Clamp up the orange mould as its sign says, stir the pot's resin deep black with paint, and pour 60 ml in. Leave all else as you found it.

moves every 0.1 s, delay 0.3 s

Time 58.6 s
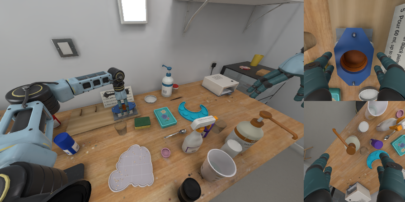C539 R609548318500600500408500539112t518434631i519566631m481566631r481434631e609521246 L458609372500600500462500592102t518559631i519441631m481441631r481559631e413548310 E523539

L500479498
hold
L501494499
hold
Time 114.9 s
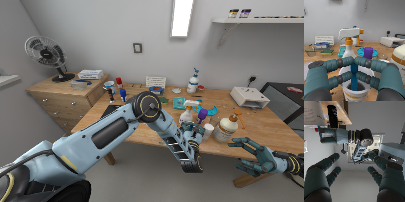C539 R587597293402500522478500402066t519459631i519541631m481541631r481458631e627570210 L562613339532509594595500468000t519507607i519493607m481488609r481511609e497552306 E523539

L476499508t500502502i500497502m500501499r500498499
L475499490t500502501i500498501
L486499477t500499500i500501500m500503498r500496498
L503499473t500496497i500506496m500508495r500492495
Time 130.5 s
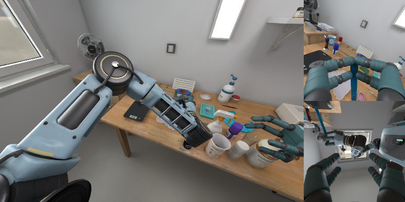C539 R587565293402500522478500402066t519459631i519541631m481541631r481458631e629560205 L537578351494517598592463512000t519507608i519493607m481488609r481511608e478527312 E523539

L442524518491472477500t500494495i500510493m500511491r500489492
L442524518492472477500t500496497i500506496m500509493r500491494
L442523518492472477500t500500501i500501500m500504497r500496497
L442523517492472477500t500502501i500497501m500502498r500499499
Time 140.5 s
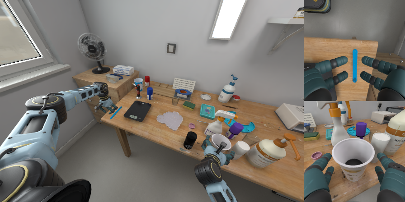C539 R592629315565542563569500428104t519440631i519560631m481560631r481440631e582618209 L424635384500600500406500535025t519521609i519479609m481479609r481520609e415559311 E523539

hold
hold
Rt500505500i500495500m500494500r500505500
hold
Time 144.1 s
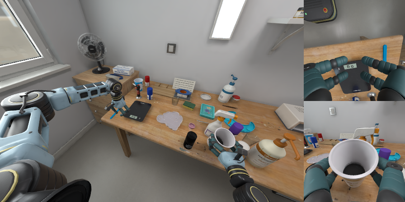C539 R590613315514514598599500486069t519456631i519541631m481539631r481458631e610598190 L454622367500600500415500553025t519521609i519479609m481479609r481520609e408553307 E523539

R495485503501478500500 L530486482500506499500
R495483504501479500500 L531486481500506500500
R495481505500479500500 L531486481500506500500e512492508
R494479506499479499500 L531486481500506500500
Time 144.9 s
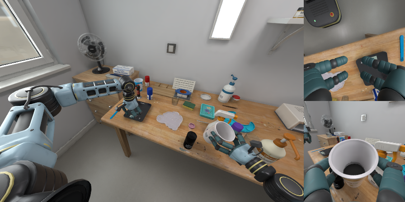C539 R585602318464510593593501537069t519456631i519541631m481539631r481458631e620585193 L476612355500600501424499565025t519521609i519479609m481479609r481520609e413550311 E523539

R491456514492483493500 L530485482500506499500
R491451515490486492500 L530485482500506499500
R493448516490490491500 L530486481500506500500
R495446516489494490500 L530486481500506500500
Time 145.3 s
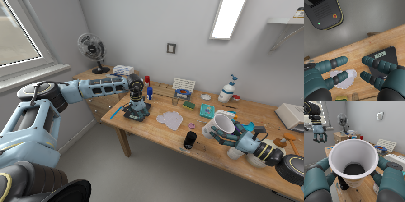C539 R582592321442517580581501558069t519456631i519541631m481539631r481458631e624578202 L486608348499600500429500570025t519521609i519479609m481479609r481520609e418548314 E523539

R497451514491498490500 L526488483500505500500
R499461510493501492500 L520490487500504499500
R499474505496502495500 L512493491
R499486502 L506496495
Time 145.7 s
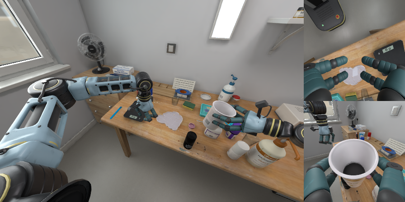C539 R579576327434532568572501570069t519456631i519541631m481539631r481458631e627571214 L497603342500600500434499575025t519521609i519479609m481479609r481520609e425546317 E523539

R499494500
hold
hold
hold
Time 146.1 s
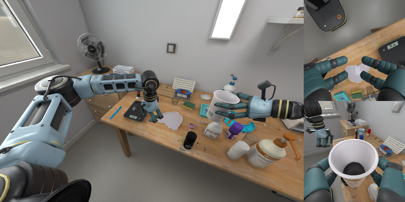C539 R579566330438542566573500569069t519456631i519541631m481539631r481458631e627566221 L502600339500600500437500577025t519521609i519479609m481479609r481520609e428545318 E523539

R499499498500500500500
hold
L498500499
hold
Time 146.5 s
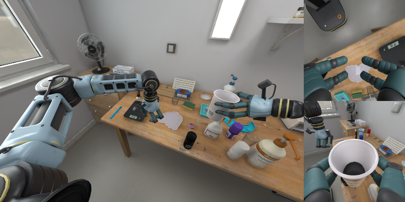C539 R579566330438542566573500569069t519456631i519541631m481539631r481458631e627566221 L503600339500600500437500577025t519521609i519479609m481479609r481520609e429545318 E523539

hold
hold
hold
hold
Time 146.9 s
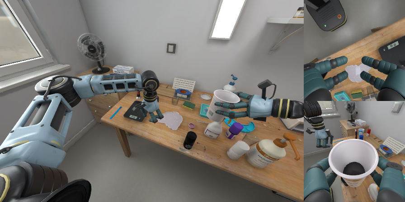C539 R579566330438542566573500569069t519456631i519541631m481539631r481458631e627566221 L502600339500600500437500577025t519521609i519479609m481479609r481520609e428545318 E523539

hold
hold
hold
hold
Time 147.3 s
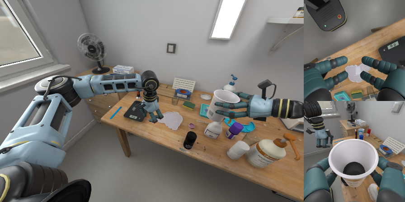C539 R579566330438542566573500569069t519456631i519541631m481539631r481458631e627566221 L502600339500600500437500577025t519521609i519479609m481479609r481520609e428545318 E523539

B503502500
B509504500
B517508500
B524511500
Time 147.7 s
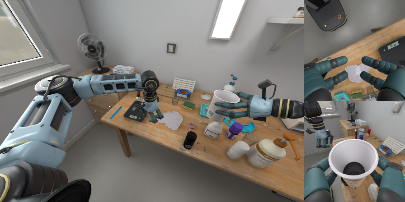C539 R579566330438542566573500569069t519456631i519541631m481539631r481458631e627566221 L502600339500600500437500577025t519521609i519479609m481479609r481520609e428545318 E523539

B530514500
B535516500
B540519500
B545521500
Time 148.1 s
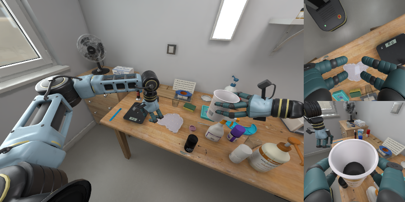C539 R579566330438542566573500569069t519456631i519541631m481539631r481458631e627566223 L503600340500600501437500578025t519521609i519479609m481479609r481520609e428545319 E523539

B550523500
R499500501 B553525500
B556526500
B557527500
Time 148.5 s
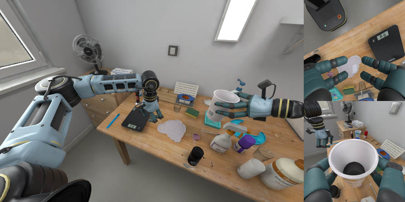C539 R579566330438542566573500569069t519456631i519541631m481539631r481458631e627566222 L502600339500600501437500577025t519521609i519479609m481479609r481520609e428545319 E523539

B559527500
L499499499 B559528500
B558527500
B557527500
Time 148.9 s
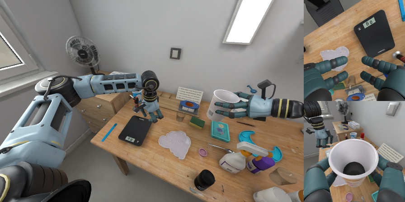C539 R579566330438542566573500569069t519456631i519541631m481539631r481458631e627566222 L502600339500600500437500577025t519521609i519479609m481479609r481520609e428545318 E523539

B555525500
B552524499
B548522500
B544521500
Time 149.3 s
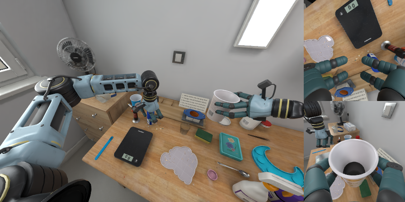C539 R579566330438542566573500569069t519456631i519541631m481539631r481458631e627566221 L502600339500600500437500577025t519521609i519479609m481479609r481520609e428545318 E523539

B539518500
B533516500
B527513500
B520510500
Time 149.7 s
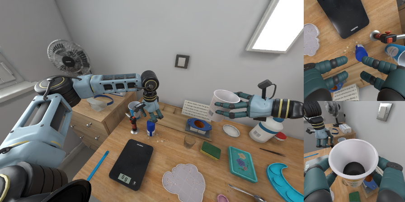C539 R579566329438542566573500569069t519456631i519541631m481539631r481458631e627565221 L502600339500600500437500577025t519521609i519479609m481479609r481520609e428545317 E523539

B514506500
B507503500
hold
hold
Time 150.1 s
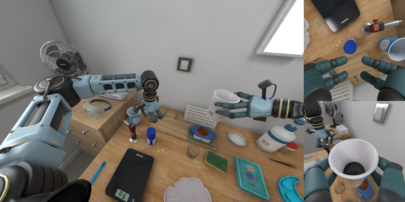C539 R579566329438542566573500569069t519456631i519541631m481539631r481458631e627565220 L502600338500600500437500577025t519521609i519479609m481479609r481520609e428545317 E523539

hold
hold
hold
hold
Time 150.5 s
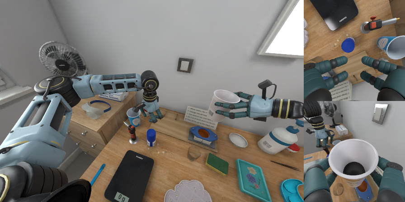C539 R579566329438542566573500569069t519456631i519541631m481539631r481458631e627565221 L502600339500600500437500577025t519521609i519479609m481479609r481520609e428545318 E523539

hold
R500498499 L500499498t500501500i500498500m500499500r500502500
R502492504499499499500 L503501497t500510506i500489506m500489506r500511506
R505484512498497498500 L508503496t500520517i500477521m500477521r500523521
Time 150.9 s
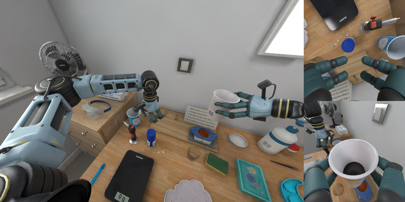C539 R579566330438542566573500569069t519456631i519541631m481539631r481458631e627566221 L502600339500600500437500577025t519521609i519479609m481479609r481520609e428545318 E523539

R512473524497495495500 L515507493500499500500t500533521i500468521m500467521r500533521
R519467535495492492500 L521509490t500533516i500466516m500466516r500534516
R529475541493488488500 L525511488500498500500m500477506
R534493540491485486500 L527511487t500513501i500484501m500485501r500515501
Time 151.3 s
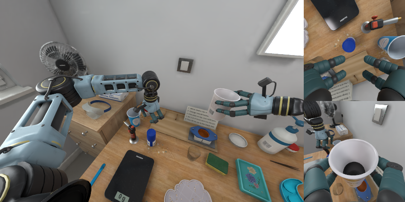C539 R580564331437543565572500570069t519456631i519541631m481539631r481458631e627565225 L504601339500600500437500578043t519530616i519471616m481471616r481529616e429545318 E523539

R534519523491485486500 L527511487i500493499m500493499r500507499
R530540505492486487500 L527511487500499499500t500503499
R526554489493489489500 L527511486
R523559481494491491500 L528510485500498500500
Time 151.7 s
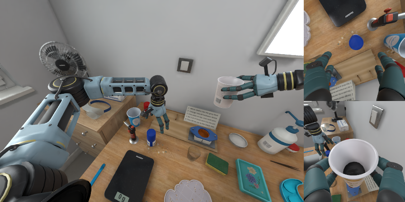C539 R589556344435555552562498579069t519456631i519541631m481539631r481458631e618557245 L512604335500600500435500576110t519563632i519437632m481438632r481562632e436546320 E523539

R520561477495493492500e507518489 L528511486
R517561476496494493500e509520486 L528511487500498500500
R515561475496494494500e508520485 L528511488
R512560476496494494500 L527511487500499499500
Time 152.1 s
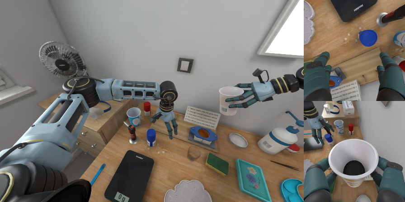C539 R599573344436568537549498587069t519456631i519541631m481539631r481458631e614556252 L521608331500600500434500575112t519566631i519434631m481434631r481566631e445547322 E523539

R509558479495495492500 L527511487500499499500
R506554483494496488500 L526512487500498499500
R501541489492498484500 L527511488
R496528495491499480500 L527511487
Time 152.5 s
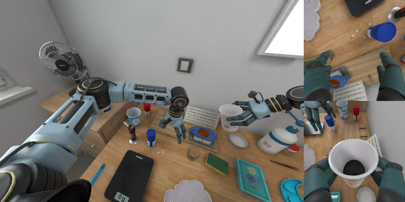C539 R604594336439574529542499591069t519456631i519541631m481539631r481458631e617564246 L531612327499600500433500574112t519566631i519434631m481434631r481566631e455549322 E523539

R492516499490499479500 L527511487500499499500
R491511502491500479500 L526511487500498499500
R490509503491500479500 L526511487
R490509503492500480500 L527511487
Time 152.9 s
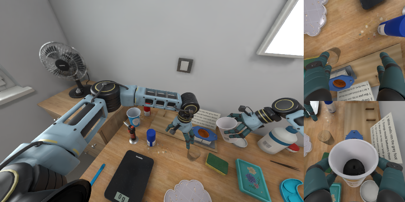C539 R606611331451585521539500592069t519456631i519541631m481539631r481458631e617567245 L541617323500600500432500573112t519566631i519434631m481434631r481566631e465552321 E523539

R490508503492500480500e487491519 L527511487501499500500
R491508503493500482500e486492520 L526510488501498500500
R492506502494500485500e487493517 L520508490
R493504501496500489500 L514506492500499499500
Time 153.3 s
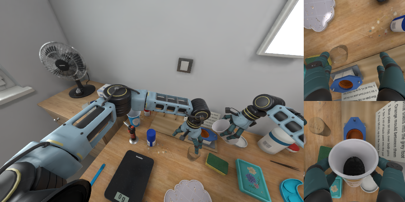C539 R604616332474596510539500592069t519456631i519541631m481539631r481458631e614565249 L551621318500600500430500572112t519566631i519434631m481434631r481566631e475554318 E523539

R496501500497500493500 L507503496
hold
hold
R498499499 L499499499
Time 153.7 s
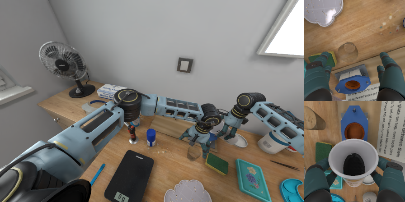C539 R602618333492600503539500592069t519456631i519541631m481539631r481458631e610562254 L559624315499600500429500571112t519566631i519434631m481434631r481566631e483556315 E523539

hold
hold
hold
hold
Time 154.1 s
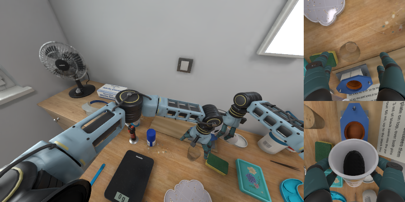C539 R602619333495600502539500592069t519456631i519541631m481539631r481458631e609562255 L560624315500600500429500571112t519566631i519434631m481434631r481566631e484557314 E523539

hold
R498498499
R497498499
hold
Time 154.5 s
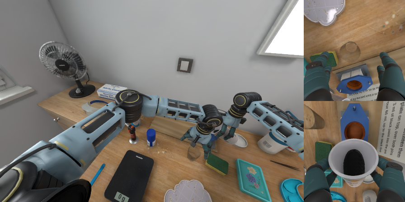C539 R601619333495600502539500592069t519456631i519541631m481539631r481458631e609562255 L560624315500600500429500571112t519566631i519434631m481434631r481566631e484557314 E523539

hold
R498499499
hold
hold
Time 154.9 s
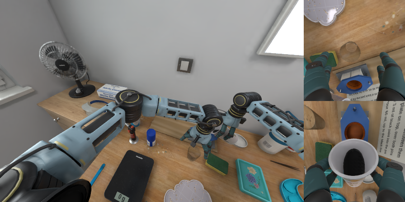C539 R601619333495600502539500592069t519456631i519541631m481539631r481458631e609562255 L560624315500600500429500571112t519566631i519434631m481434631r481566631e484557314 E523539

R498500500499500496500
R496501500497500492500
R495502501496500489500
R495502500495500489500
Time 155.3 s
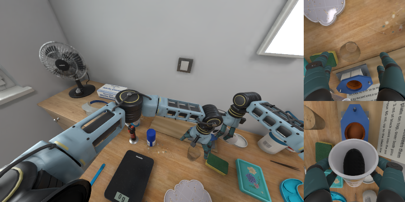C539 R601619333495600502539500592069t519456631i519541631m481539631r481458631e609562255 L560624315500600500429500571112t519566631i519434631m481434631r481566631e484557314 E523539

R495502501495500489500
R495502500495500489500
R495500501497500491500
R496498500498500493500
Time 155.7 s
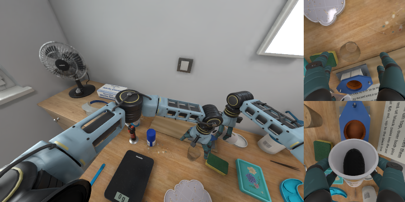C539 R600620334505600498538500592069t519456631i519541631m481539631r481458631e606562258 L560624315500600500429500571112t519566631i519434631m481434631r481566631e484557314 E523539

R497497500498500495500
hold
R498498499499500498500
hold
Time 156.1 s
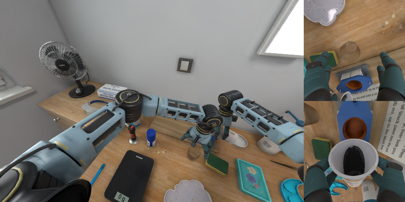C539 R599620334516598493539500592068t519456631i519541631m481539631r481458631e603561262 L560624314500600500429500571112t519566631i519434631m481434631r481566631e484557314 E523539

hold
hold
hold
R499499499
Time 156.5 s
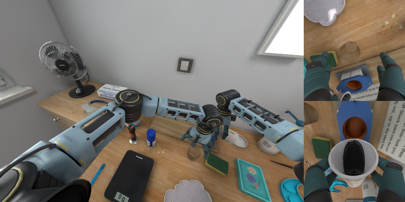C539 R599620334519598492539500592069t519456631i519541631m481539631r481458631e601561263 L560624315500600500429500571112t519566631i519434631m481434631r481566631e484557314 E523539

hold
hold
hold
hold
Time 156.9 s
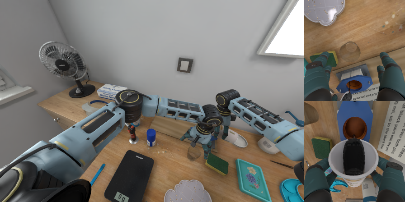C539 R599620334519598492539500592069t519456631i519541631m481539631r481458631e601561263 L560624315500600500429500571112t519566631i519434631m481434631r481566631e484557314 E523539

hold
R498498499500500499500
R498498499499500498500
R498498499499500497500
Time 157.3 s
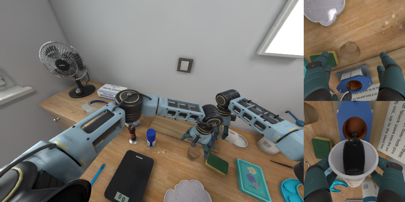C539 R599620334519598492539500592069t519456631i519541631m481539631r481458631e601561263 L560624315500600500429500571112t519566631i519434631m481434631r481566631e484557314 E523539

R498498499499500497500
hold
hold
hold
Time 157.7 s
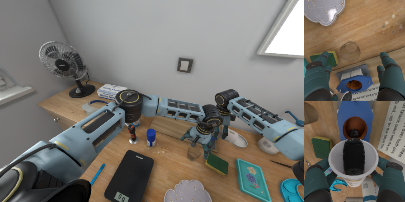C539 R599620334521597491539500592069t519456631i519541631m481539631r481458631e601561263 L560624315500600500429500571112t519566631i519434631m481434631r481566631e484557314 E523539

hold
hold
hold
hold
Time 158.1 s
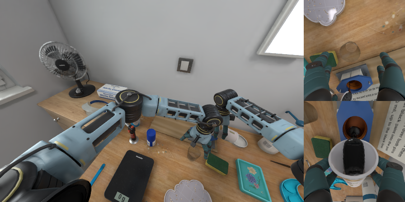C539 R599620334522597491539500592069t519456631i519541631m481539631r481458631e600560264 L560624315500600500429500571112t519566631i519434631m481434631r481566631e484557314 E523539

hold
hold
R498498499500500499500
R498498499499500498500
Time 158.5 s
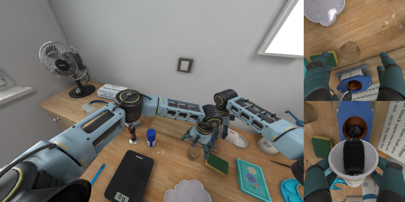C539 R599620334522597491539500592069t519456631i519541631m481539631r481458631e600560264 L560624315500600500429500571112t519566631i519434631m481434631r481566631e484557314 E523539

R498498500
R498498500499500498500
hold
hold
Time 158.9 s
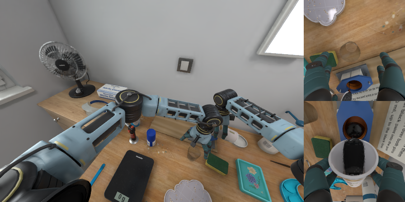C539 R598620334523597490539500592069t519456631i519541631m481539631r481458631e600560264 L560624315500600500429500571112t519566631i519434631m481434631r481566631e484557314 E523539

hold
hold
hold
hold
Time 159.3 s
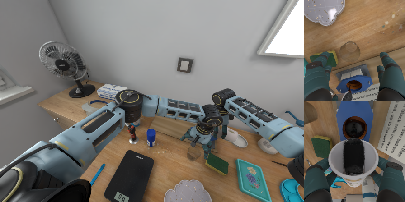C539 R598619334524596489539500592069t519456631i519541631m481539631r481458631e599560265 L560624315500600500429500571112t519566631i519434631m481434631r481566631e484557314 E523539

hold
hold
hold
hold
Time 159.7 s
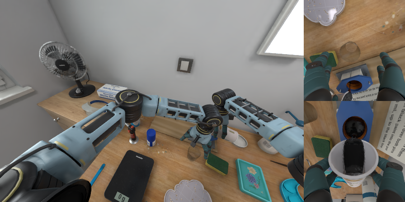C539 R598619334524596489539500592069t519456631i519541631m481539631r481458631e599560265 L560624315500600500429500571112t519566631i519434631m481434631r481566631e484557314 E523539

hold
R499498499500500499500
R499498499500500498500
R498498499499500498500
